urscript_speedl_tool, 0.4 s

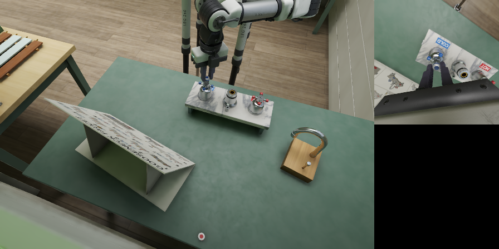R 70 540 554, -1 100 -1, 93 1 37, 19. Base. Camera 719, 0 84 54, 100 0 0

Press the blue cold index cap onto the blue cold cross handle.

speedl(in_tool([-0.002, -0.001, 0.017, 0.00, 0.00, 0.00]), a=5)
rq_move(254)
set_base([0.000, 0.000, 0.000])
